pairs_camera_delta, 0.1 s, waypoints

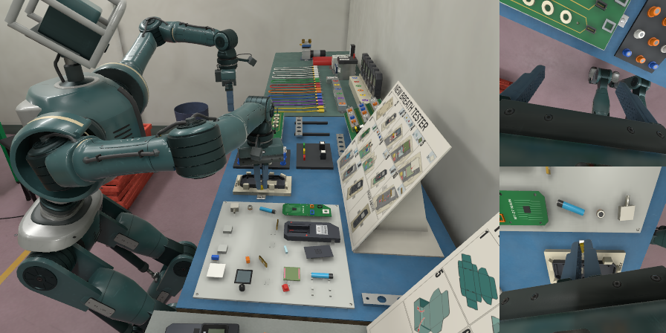R 31 46 965, 5 88 48, -99 10 -8, 6. L -67 -225 1272, 5 87 49, 6 49 -87, 110. Base. Camera 567, -5 -87 -49

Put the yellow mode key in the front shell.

R: position x=-2 y=-21 z=+45 rotation rx=+0.7 ry=+6.5 rz=+3.7 grip=+1 | L: position x=-1 y=+1 z=-1 | base forward=-1 left=+0 turn_left=+0.0
